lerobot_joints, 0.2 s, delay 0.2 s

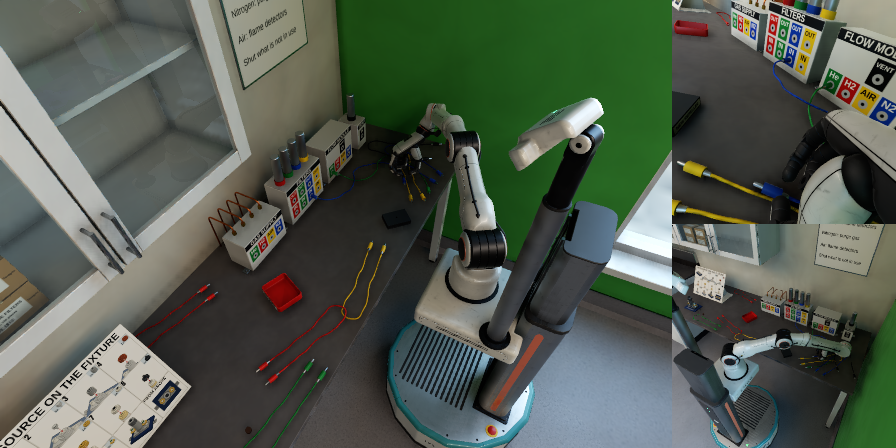R joints 58 63 49 2 109 -126, 497 -449 864, -20 32 -93, 84 53 0, 9, tips 24 45 154, 25 89 157, 9 62 105, -14 57 94, -30 56 85. Torso joints 508. Base. Camera -9 833 2049, 39 -55 -73, -86 -51 -7
{"j1.pos": 58.0, "j2.pos": 63.4, "j3.pos": 49.2, "j4.pos": 1.7, "j5.pos": 109.0, "j6.pos": -125.6, "grip.pos": 7, "thumb_x.pos": 24.2, "thumb_y.pos": 44.9, "thumb_z.pos": 154.5, "index_x.pos": 24.7, "index_y.pos": 88.5, "index_z.pos": 156.9, "middle_x.pos": 9.2, "middle_y.pos": 61.7, "middle_z.pos": 105.5, "ring_x.pos": -13.8, "ring_y.pos": 57.4, "ring_z.pos": 93.8, "little_x.pos": -29.9, "little_y.pos": 55.5, "little_z.pos": 84.6, "t1.pos": 507.9, "forward.pos": 0.0, "left.pos": 0.0, "turn_left.pos": 0.0}

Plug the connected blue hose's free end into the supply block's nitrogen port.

{"j1.pos": 57.5, "j2.pos": 64.1, "j3.pos": 52.3, "j4.pos": 4.5, "j5.pos": 104.2, "j6.pos": -124.8, "grip.pos": 6, "thumb_x.pos": 24.0, "thumb_y.pos": 45.0, "thumb_z.pos": 154.9, "index_x.pos": 24.6, "index_y.pos": 88.0, "index_z.pos": 156.7, "middle_x.pos": 9.1, "middle_y.pos": 62.0, "middle_z.pos": 105.7, "ring_x.pos": -13.9, "ring_y.pos": 57.5, "ring_z.pos": 94.0, "little_x.pos": -29.7, "little_y.pos": 56.0, "little_z.pos": 84.3, "t1.pos": 507.9, "forward.pos": 0.2, "left.pos": 0.0, "turn_left.pos": 0.0}
